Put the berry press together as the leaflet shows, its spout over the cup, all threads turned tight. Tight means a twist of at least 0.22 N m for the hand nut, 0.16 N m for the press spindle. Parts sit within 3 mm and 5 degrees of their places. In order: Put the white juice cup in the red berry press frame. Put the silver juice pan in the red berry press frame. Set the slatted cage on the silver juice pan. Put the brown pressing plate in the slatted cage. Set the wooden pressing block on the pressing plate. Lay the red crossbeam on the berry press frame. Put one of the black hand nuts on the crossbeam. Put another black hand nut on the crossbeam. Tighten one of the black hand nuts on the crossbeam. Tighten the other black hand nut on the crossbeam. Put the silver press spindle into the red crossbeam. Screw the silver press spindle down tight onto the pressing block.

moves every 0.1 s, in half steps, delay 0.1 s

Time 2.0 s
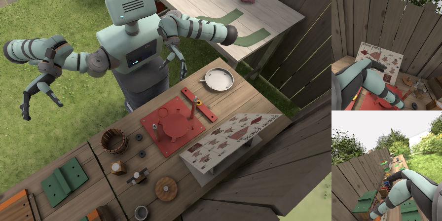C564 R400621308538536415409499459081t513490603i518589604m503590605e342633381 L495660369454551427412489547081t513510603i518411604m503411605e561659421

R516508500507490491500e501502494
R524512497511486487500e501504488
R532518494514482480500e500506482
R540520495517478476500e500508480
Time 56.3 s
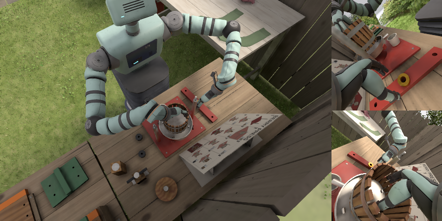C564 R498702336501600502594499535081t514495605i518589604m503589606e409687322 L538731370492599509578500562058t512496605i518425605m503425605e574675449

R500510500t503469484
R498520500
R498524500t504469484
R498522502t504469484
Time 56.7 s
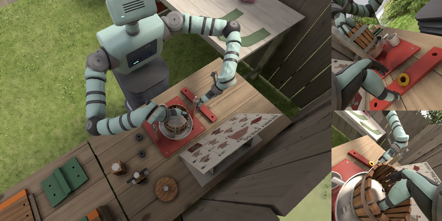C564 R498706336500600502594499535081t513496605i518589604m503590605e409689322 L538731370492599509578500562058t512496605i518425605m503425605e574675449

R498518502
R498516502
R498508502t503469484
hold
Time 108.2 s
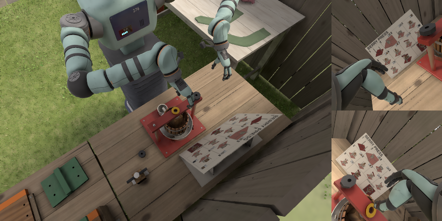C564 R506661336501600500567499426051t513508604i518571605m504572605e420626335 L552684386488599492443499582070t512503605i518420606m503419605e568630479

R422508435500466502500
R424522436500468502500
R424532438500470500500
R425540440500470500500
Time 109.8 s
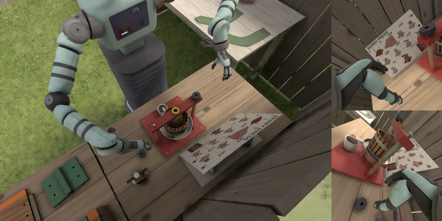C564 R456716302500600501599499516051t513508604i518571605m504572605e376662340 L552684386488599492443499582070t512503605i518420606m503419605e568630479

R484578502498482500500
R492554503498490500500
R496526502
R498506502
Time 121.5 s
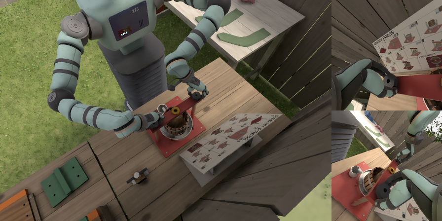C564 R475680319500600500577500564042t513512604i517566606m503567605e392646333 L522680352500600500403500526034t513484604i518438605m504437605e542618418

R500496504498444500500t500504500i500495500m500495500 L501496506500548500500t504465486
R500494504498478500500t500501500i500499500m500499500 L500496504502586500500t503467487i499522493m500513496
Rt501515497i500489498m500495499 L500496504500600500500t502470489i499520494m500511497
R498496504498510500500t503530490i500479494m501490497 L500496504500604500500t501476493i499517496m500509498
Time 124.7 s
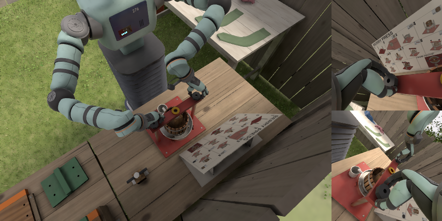C564 R475681319500600501570499571040t513513604i518566606m503566606e396646332 L522680352500600500409500541031t514481604i516438605m503438605e545620421

R500496504498444500500t500505500i500494500m500494500 L500498504500600502500t502470489i501522494m501512497
R500496504498478500500i500496499m500498499 L500498504500604500500t501475492i500518495m501510498
Rt501519496i499487497m500495498 L500498504500606500500t500481495i499514497m500507498
R498496502500510502500t503533488i499479493m500491496 L498498502498606500500t499486497i499510498m500505499
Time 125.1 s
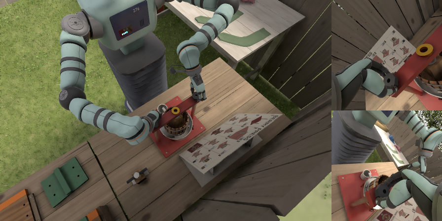C564 R475680320501600500550499587034t513515605i518562606m503562605e403645333 L522680353500600501454499589031t514482604i518438605m504438605e555628431

R498496502500550502500t503535487i499478493m501489497 L500498504498606500500t498490498i500508499m500504499
R498496504498588500500t503532488m501489497 L502498504500604500500t499493498i500506499m500503499
R498496504498606500500t503528491i499480495m501491498 L500498502500604500500t499494499i500505499m500503499
R498498502500608500500t503522493i500484496m500493498 L500498502498604502500t499493499i500506499m500504499
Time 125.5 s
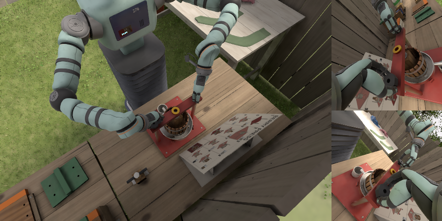C564 R475680319499600500588501547031t511518604i518561605m503561605e389646333 L522680353501600501540498592033t513483604i518438605m503438605e560636441

R498498502500608498500t503516496i500488497m500494499 L502498504498604502500t499488498i500509499m500505499
R498498502500608498500t503512498i499491498m500496499 L502498502500598502500t500481495i500513497m500507498
R498498504500608500500t503509499i499493499m501497500 L500498502500562502500t500480495i500515497m500508498
R500498504500610500500t503506499i499494499m501498500 Lt500482495i499514497
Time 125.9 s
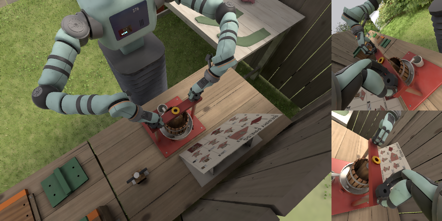C564 R475680320499600500597501477031t511518604i518562605m503562605e380642333 L522681353500600500586500550032t513483604i518438605m503438605e556641434

R498498504500610500500t503505499i499495499 Lt500483496i499512497m500507498
R498498504500608500500t503504499 Lt500484496i499510497m501506498
R500498504498608500500t503506499i499493499m500496499 Lt500485497i500510498m501505499
R500498502498602500500t503510498i499489498m500494498 Lt500486497i500509498
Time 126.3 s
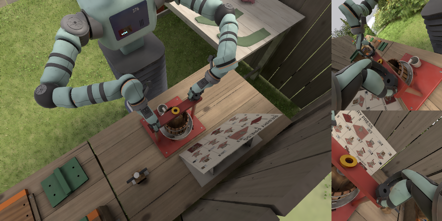C564 R475681320500600501550501413033t512517604i518563606m503563606e386636332 L522681353500600500588500547032t513483604i517438605m504439605e555641433

R500496502498564500500t503517496i499485497m500493498 Lt500484496i500511498
R500496504498522502500t503521495i499484496m500493498 Lm500506498
R498496504498504502500t503520495i499485496
Rt504518495i499486496
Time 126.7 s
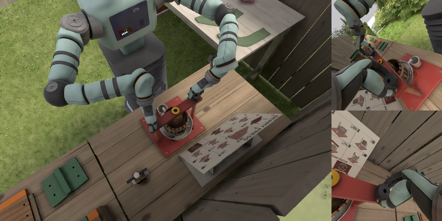C564 R475681319500600500513500401031t512518604i518561605m503561605e397633331 L522681353500600500588500547032t513483604i518438605m504439605e555641433

Rt503516496i499487497m501494499
Rt502512497i499491498m501496499 L500496502498502500500t500487497i500508498m500504499
R500496502500504500500t500504500i500497500m500499500 L500496502498504500500t500496500i500503500m500502500
R500496502500498500500t500499500i500501500m499500500 L500498502500498500500t500501500i500499500m500499500
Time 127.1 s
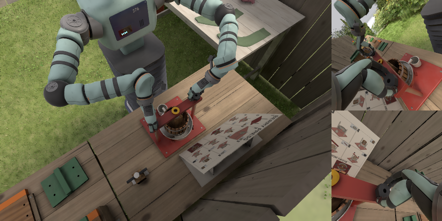C564 R475681319500600500513500401032t513518604i518562605m503561605e398632331 L522681353500600500589500546032t514483604i518438605m504438605e555641433

R498496504500458500500t500499500i500501500m500501500 L500498502502458498500t500501500i500499500m500499500
R498498504502416500500t500499500i500502500m500502500 L500498502502416498500t499502500i500498500m500498500
R498498504500398500500t500498500i500502500m500503500 L498496504498398500500t500503500i500498500m500498500
R498496502500392498500t500495500i500504500m500505500 L498494504498394500500t500505500i500496500m500496500
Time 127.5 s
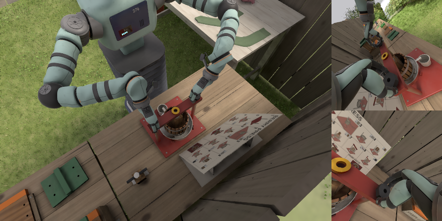C564 R475681320499600501552501414036t512516604i518565606m503564606e390636331 L523681352501600501562498579037t513485605i518436606m504437605e558639438

R498496500500392498500m501504500 L498496504498394500500t500504500i500496500m500496500
R498498500500392498500 L498498502498394500500t500502500
R500498498500392500500 L498498500498394502500i500499500
R500498498500392500500e528532499 L500496498498392500500
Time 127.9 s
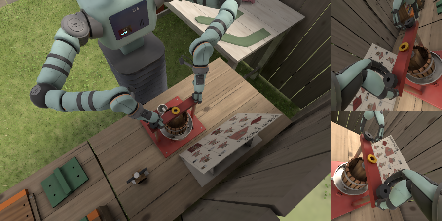C564 R475680320499600500598501480044t512511604i518568606m503568606e380640333 L522681353500600501486499599045t513489605i518432606m504432605e560630440

R500498500502392498500 L502496500500392500500i500501500
R500498502502392498500t500504500i500497500m500497500 L500496502500392500500t500497500i500503500m500503500
R500496504500392500500t500506500i500495500m500494500 L498496502500394498500t500495500i500505500m500505500
R501496506498398500500i500495500 L498494502502400498500t500495500i500505500m500505500
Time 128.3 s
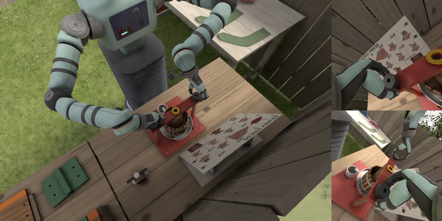C564 R475681319500600501582500557041t512513604i518567606m504567606e389645332 L522681352499600500419499558042t513488605i518433606m504434605e551623427

R501496506498434500500t500505500i500494500m500495500 L500494504502434498500t500495500i500506500m500505500
R501496506498474500500t501511498i499493499m500497499 L498496504500474498500t500499500i500501500m500501500
R501496506498496500500t502525493i499484496m500493497 L498496504500496500500t501484497i499510498m500505499
R498496504498512502500t503531489i499480494m500491497 L499496506502510500500t503469490i499519494m500510496
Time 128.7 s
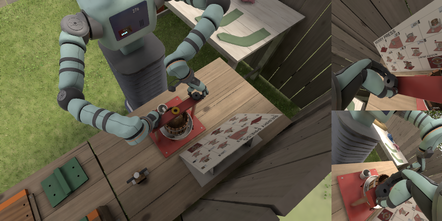C564 R475681319501600500552499585032t513517604i518562606m503562605e402644332 L522681352500600499403500522035t513485605i518438606m504437606e541616417

R498496504500550502500 L498498504502548500500t504464486i499524492m500513495
R500496504500586500500t504529490i500480494m501490497 L500498504500586502500t503470489i499521493m500511496
R501494506498604500500t503524493i500483496m501491498 L501496506500602502500t502474491i500518495m500509497
R500496504500608500500t503519495i499487497m500494499 L500498504500604500500t501479494i500514496m500507498
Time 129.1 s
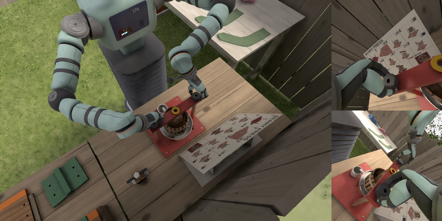C564 R475681319499600500585501553030t511518604i519561605m503561605e393645332 L522681352500600501422499562031t514482604i517439605m503439605e548621423

R498496504500606500500t503514497i498490498m500496499 L500498504498606500500t499485496i500511498m500505499
R498496504500606500500t503511498i499493498m500497499 L500498504498608500500t499489497i500508498m500503499
R500496504500606498500t503508499i499494499m500498500 L500498504500606502500t499492498i500506499m500503499
R498496504500608498500t502506499i500495499 L502498504500606502500t499493499
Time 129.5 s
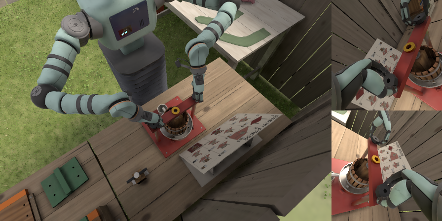C564 R475681319499600501597501475032t512517604i518562605m503561605e380640333 L522681353501600501491499600032t514482604i517438605m503438605e559631438

R498496504498608500500 L502498502498606502500t499490498i500509498m500505499
R500496504498608500500t502507499i499493499 L502496502498604500500t500481495i500514497m500508498
R500496504498608500500t502509498i499491498m501496498 L502496502500606500500t500475492i500518495m501509497
R500496502498600500500t502508499i499493499m500496499 L500496502500600502500t500481495i500513497m500507498
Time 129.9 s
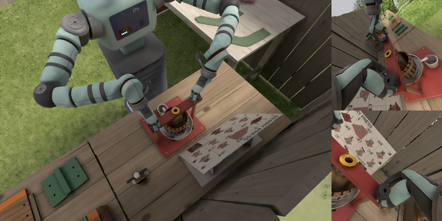C564 R475681320500600501549501413032t512518604i518563606m503562606e387635332 L522681353501600500564499576032t514482604i518438605m503438605e560637440

R500496502498564502500t500503500i500498500m500499500 L500496502500564504500t500494499i500504499m500502499
R500494502498520502500t499500500i500501500m500501501 L498496502500520502500t500501500i499499500m500499500
R500496504500468500500t500499500i500502500m500502500 L498496502500464498500t499502500i499499500m500499500
R498496504500428500500t501499500i500503500m500503500 L498496502500418500500t499503500i500498500m500498500
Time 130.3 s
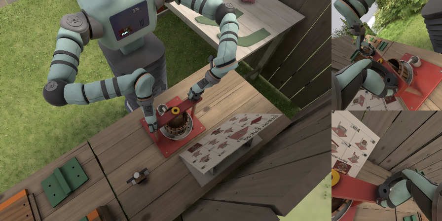C564 R475681320500600500517500401034t511516605i518563606m503562606e398632331 L523681352500600500586500551034t515484604i518436605m503437605e555641433

R496496502500410500500t500498500i500503500m500503500 L498496504500398500500t500503500i500498500m500497500
R498496502500406500500t500495500i500505500m500505500 L498496504500396500500t500504500i500496500m500496500
R498498502500406498500m500504500 L498496502498396500500
R498498500500408498500t501497500i500501500m500502500 L498498500498396500500
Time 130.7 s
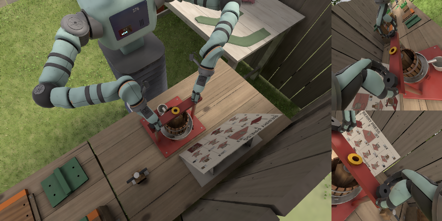C564 R475680320499600500575501434042t512513605i518568606m503567606e385637332 L522681353501600501528499596041t514487604i518433605m503433605e561633441

R500498498500406498500 L500498500498394502500i500501500
R500498498500406500500 L500496500500394500500i500501500
R500498500500406500500 L500496500500394500500t499501500
R500496502500406498500 L500496500500394498500t499497500i500502500m500503500
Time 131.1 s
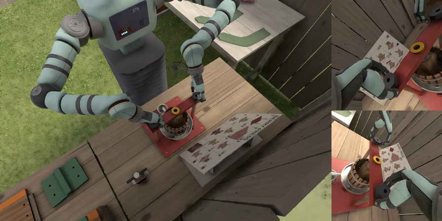C564 R475681319499600500600501507044t513511605i518568606m503568606e382641333 L522681353499600500442499581043t513489604i518433605m503433605e554624431

R500496504500406498500 L500496502500394498500t499495500i500505500m500505500
R500496504500406500500t500503500i500497500m501496500 L500496502500400498500
R500496504500406500500t500506500i500495500m501494500 L500494502502436498500t500496500i500505500m500505500
R501496506498412500500i500495500m500494500 L500494504502474500500t501500500i500501500m500499500
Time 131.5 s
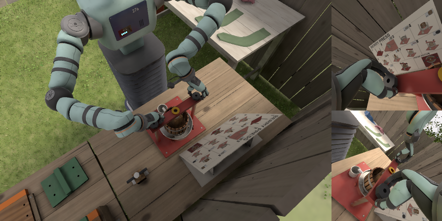C564 R475681319500600501576500564041t513513605i518567606m503566606e391644332 L522681352500600499405500531036t512485604i518436605m503437605e544617420

R503496508498444500500t500505500i500494500m500495500 L501496506500496500500t501485497i500510498m500504499
R501496506498478502500t500509498i499494499m500496498 L501496506500512500500t503469490i499519495m500510497
Rt501521494i499487497m500494497 L498496504500548500500t504460482i499525491m500514495
R498496504500512500500t502526492i499485496m500493497 L498498504500584500500t504463484i499524492m500512496
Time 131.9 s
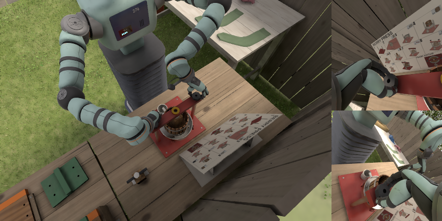C564 R475681319500600500550500587032t513517605i518562605m503562605e403643332 L522681352500600500406500534031t513482604i517438605m503439605e542616418

R501496506500550500500 L500498504500600500500t503465486m501513496
R501496506498588502500t503525492i500483495m501490497 L500496504500604500500t502470489i501521494m501511497
R498496504498606500500t503523493i500485496m501492498 L500498504500606500500t501475492i501517496m501509498
R498496504500610498500t503519495i500488497m501493499 L500498504500606500500t500482495i501513497m501506498
